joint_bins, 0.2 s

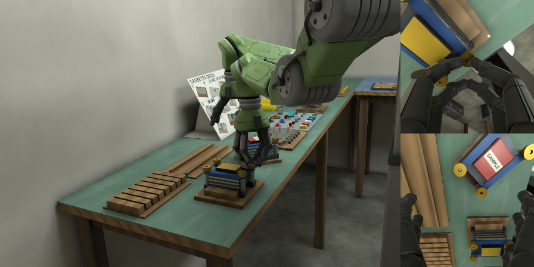R joints 0 -38 79 64 131 132 -49, 415 -197 151, 0 0 -100, -100 0 0, 126, tips 18 -80 143, 18 80 143, -18 80 143, -18 -80 143. L joints -47 -48 81 61 43 -123 137, 273 -9 100, -6 6 -100, -67 -74 0, 9, tips 19 11 147, 18 -14 147, -18 -5 145, -18 6 145. Torso joints 811. Base. Camera -89 858 464, 50 -82 -28, -86 -50 -7

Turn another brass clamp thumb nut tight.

128 128 128 128 128 128 128 255 128 128 128 128 128 128 128 128 128 128 128 128 127 133 118 137 124 124 53 0 128 122 123 128 135 120 128 134 121 128 121 121 128 128 128 128
